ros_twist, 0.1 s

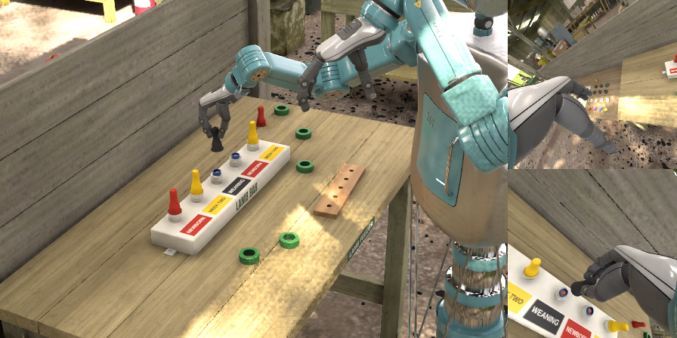R 554 -367 184, 0 -1 -100, 72 -69 0, 13, tips 15 32 124, 24 59 126, 7 61 126. L 459 250 530, 0 0 -100, -100 0 0, 96, tips 15 12 123, 21 -106 124, 4 -106 125. Base. Camera 885 1430 1087, -20 -85 -48, -97 24 -2

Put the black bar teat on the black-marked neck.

right_twist: {linear: {x: 0.015, y: 0.013, z: -0.133}, angular: {x: -0.02, y: 0.01, z: 0.07}}
right_gripper: {position: 0.010}
right_thumb: {thumb_x: 0.000, thumb_y: 0.000, thumb_z: 0.000}
right_index: {index_x: 0.000, index_y: 0.000, index_z: 0.000}
right_middle: {middle_x: 0.000, middle_y: 0.000, middle_z: 0.000}
left_twist: {linear: {x: 0.000, y: 0.000, z: 0.000}, angular: {x: 0.00, y: 0.00, z: 0.00}}
left_gripper: {position: 0.096}
left_thumb: {thumb_x: 0.000, thumb_y: 0.000, thumb_z: 0.000}
left_index: {index_x: 0.000, index_y: 0.000, index_z: 0.000}
left_middle: {middle_x: 0.000, middle_y: 0.000, middle_z: 0.000}
cmd_vel: {linear: {x: 0.000, y: 0.000}, angular: {z: 0.00}}
